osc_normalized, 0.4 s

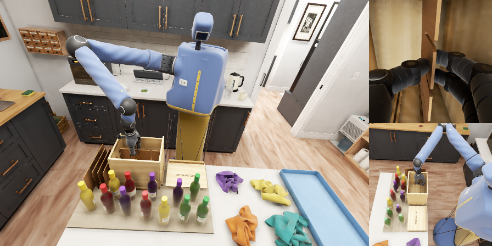R 618 -182 201, -16 -2 -99, -93 -33 16, 0, tips 0 -11 176, 15 11 177, -15 11 177. Base. Camera 1250 306 1016, -77 -22 -59, -34 94 9

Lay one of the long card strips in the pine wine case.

[-0.002, -0.004, -0.161, 0.005, -0.002, 0.002, 1.00, 0.000, 0.000, 0.000, 0.000, 0.000, 0.000, 0.000, 0.000, 0.000, 0.000, 0.000, 0.000]
